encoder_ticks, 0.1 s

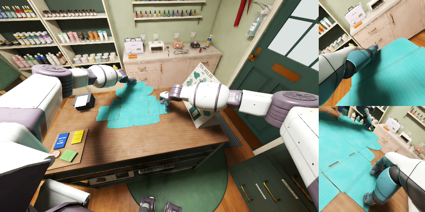R joints 84 23 -102 94 45 -47 53, 670 120 23, 0 0 -100, 80 60 0, 64, tips 23 16 153, 30 101 155, 6 100 154. L joints 85 45 -109 56 62 -34 59, 862 517 -29, 1 0 -100, -92 -39 -1, 0, tips 84 -117 98, 33 -101 130, 6 -105 138. Torso joints 563. Base. Head 14 49. Camera 108 18 661, 64 16 -75, 25 -97 0
3003,2306,887,3115,2561,1513,2654,64,23,16,153,30,101,155,6,100,154,3011,2562,809,2685,2754,1665,2718,0,84,-117,98,33,-101,130,6,-105,138,563,0,0,2048,2211,2601

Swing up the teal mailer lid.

2992,2304,884,3108,2542,1519,2661,49,24,21,153,30,100,155,6,100,155,3024,2569,810,2696,2756,1655,2715,0,84,-118,98,33,-100,130,6,-105,138,561,0,0,2048,2210,2600
